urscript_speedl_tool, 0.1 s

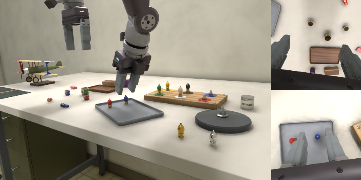R -37 131 633, -26 88 39, 82 -1 57, 36. L -198 -1 738, 0 100 0, -71 0 71, 94. Camera 188, -1 21 98, 100 4 0

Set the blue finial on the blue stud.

speedl(in_tool([-0.022, 0.004, 0.044, 0.01, 0.04, 0.00]), a=5) # right
rq_move(172) # right
speedl(in_tool([0.000, 0.000, 0.000, 0.00, 0.00, 0.00]), a=5) # left
rq_move(0) # left
